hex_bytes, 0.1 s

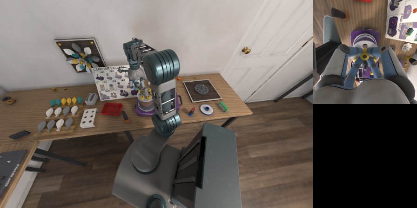R -128 512 555, 0 100 0, 69 0 72, 22, tips 0 -21 157, 20 0 158, 0 20 158, -20 0 158. Base. Head -69 52. Camera 777, 0 79 62, 100 0 0

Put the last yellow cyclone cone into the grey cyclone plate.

7FF80184E800800800F55800800800800800800800800800800800800800800800800800
